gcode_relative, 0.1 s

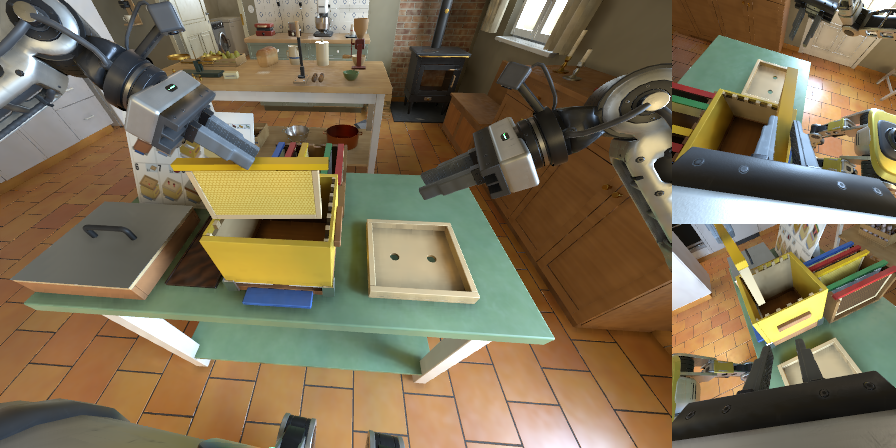R 435 -90 300, 13 75 -64, 99 -17 0, 32. L 401 191 346, 12 -75 -65, -99 -15 -1, 20. Base. Head 9 46. Camera 120 13 514, 69 11 -72, 15 -99 0

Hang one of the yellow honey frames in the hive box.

T2 G91 G1 X-2.9 Y0.0 Z-5.0 A0.0 B0.3 C-0.8 S0.0
